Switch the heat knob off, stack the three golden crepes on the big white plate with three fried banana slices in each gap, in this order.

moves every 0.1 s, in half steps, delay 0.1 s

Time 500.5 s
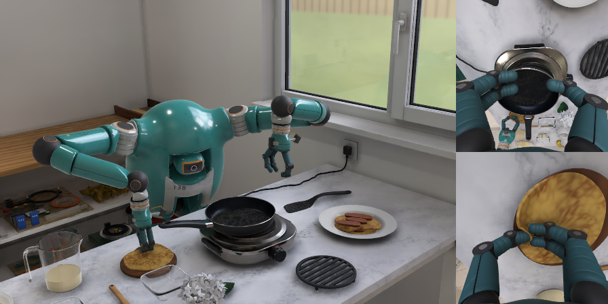C519 R429715639504600491542490410000t500491630i512502631m488503631e357631652 L540666671494600497549500413042t500530629i512471631m488471630e583630733

hold
hold
hold
hold
hold
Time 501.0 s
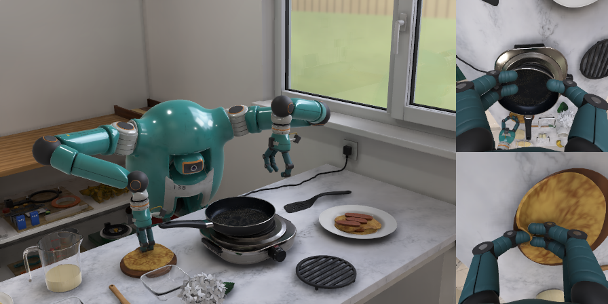C519 R429715639504600491542490410000t500491630i512502631m488503631e357631652 L540666671494600497549500413042t500530629i512471631m488471630e583630733

hold
hold
hold
hold
hold
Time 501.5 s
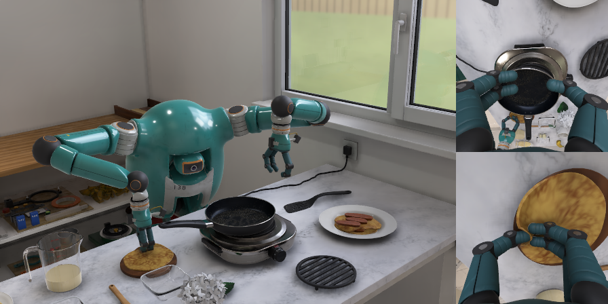C519 R429715639504600491542490410000t500491630i512502631m488503631e357631652 L540666671494600497549500413042t500530629i512471631m488471630e583630733

hold
hold
hold
hold
hold
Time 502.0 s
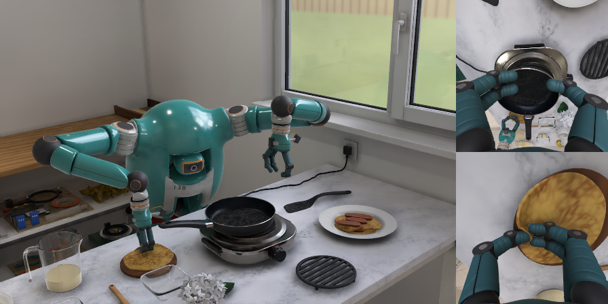C519 R429715639504600491542490410000t500491630i512502631m488503631e357631652 L540666671494600497549500413042t500530629i512471631m488471630e583630733

hold
hold
hold
hold
hold
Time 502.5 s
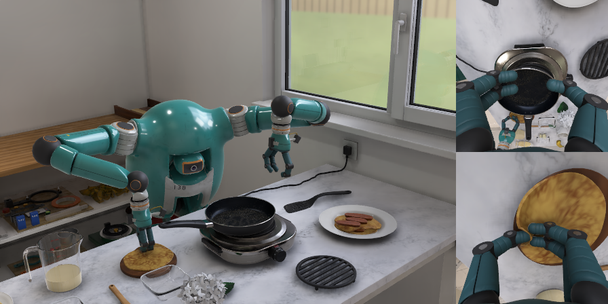C519 R429715639504600491542490410000t500491630i512502631m488503631e357631652 L540666671494600497549500413042t500530629i512471631m488471630e583630733

hold
hold
hold
hold
hold
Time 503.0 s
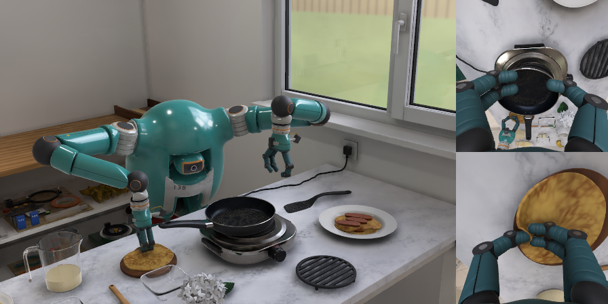C519 R429715639504600491542490410000t500491630i512502631m488503631e357631652 L540666671494600497549500413042t500530629i512471631m488471630e583630733

hold
hold
hold
hold
hold
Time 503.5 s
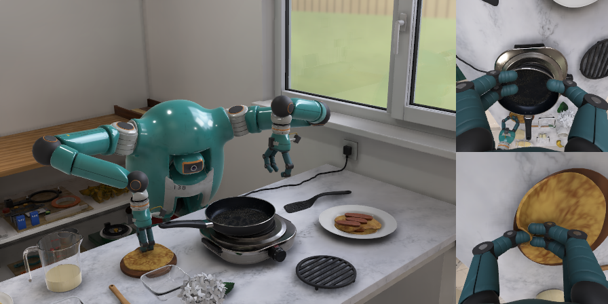C519 R429715639504600491542490410000t500491630i512502631m488503631e357631652 L540666671494600497549500413042t500530629i512471631m488471630e583630733

hold
hold
hold
hold
hold
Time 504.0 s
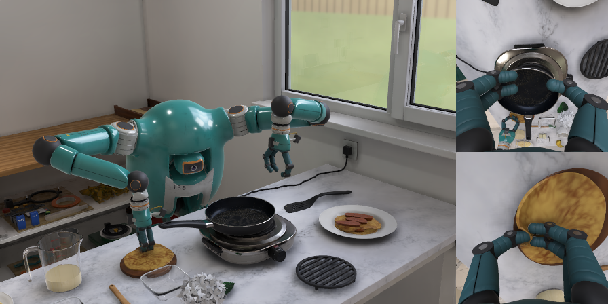C519 R429715639504600491542490410000t500491630i512502631m488503631e357631652 L540666671494600497549500413042t500530629i512471631m488471630e583630733

hold
hold
hold
hold
hold
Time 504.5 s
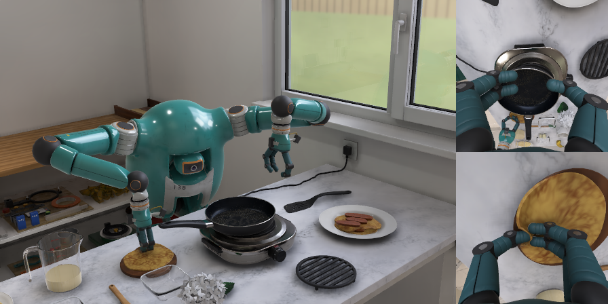C519 R429715639504600491542490410000t500491630i512502631m488503631e357631652 L540666671494600497549500413042t500530629i512471631m488471630e583630733

hold
hold
hold
hold
hold
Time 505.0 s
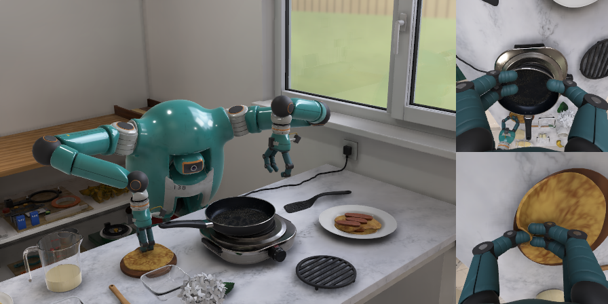C519 R429715639504600491542490410000t500491630i512502631m488503631e357631652 L540666671494600497549500413042t500530629i512471631m488471630e583630733

hold
hold
hold
hold
hold
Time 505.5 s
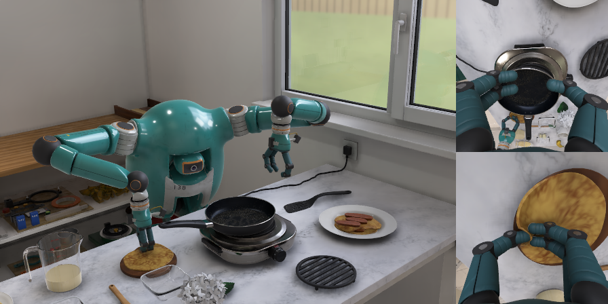C519 R429715639504600491542490410000t500491630i512502631m488503631e357631652 L540666671494600497549500413042t500530629i512471631m488471630e583630733

hold
hold
hold
hold
hold
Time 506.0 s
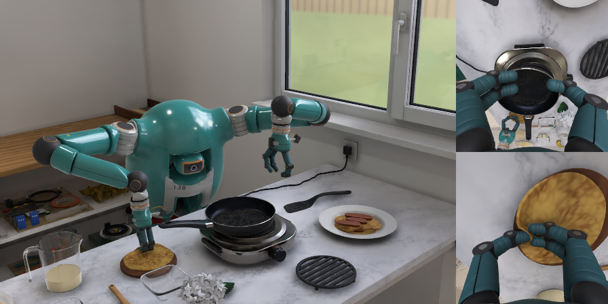C519 R429715639504600491542490410000t500491630i512502631m488503631e357631652 L540666671494600497549500413042t500530629i512471631m488471630e583630733

hold
hold
hold
hold
R499488498
